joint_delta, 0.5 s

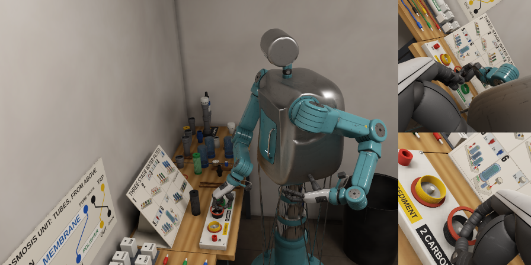R joints 30 0 -78 88 -11 -86 79, 355 73 51, 1 0 -100, 100 -1 1, 0, tips 18 36 107, 19 52 108, 7 45 64. L joints -66 -13 37 121 118 -82 -12, 63 203 218, 24 -97 3, -91 -22 34, 96, tips 15 12 123, 21 -106 124, 4 -106 125. Torso joints 420. Base. Camera 556 1287 1017, -10 -90 -42, -98 15 -9

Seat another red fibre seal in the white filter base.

R476557555540574605504501t501503498i500497498m500499501 L501501501499501500500500t500500500 B500500500
